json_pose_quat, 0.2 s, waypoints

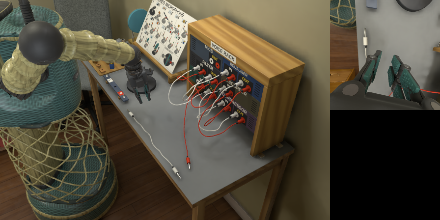R 537 -69 922, 13 13 -98, 88 45 18, 27. Camera 834 -1209 1827, -13 75 -65, 99 15 -3
{"arm": {"position": [0.537, -0.069, 0.922], "rotation": [0.025, 0.518, 0.850, 0.089], "gripper": 0.027}}

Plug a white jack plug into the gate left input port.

{"arm": {"position": [0.507, -0.086, 0.898], "rotation": [-0.005, 0.433, 0.901, 0.022]}}
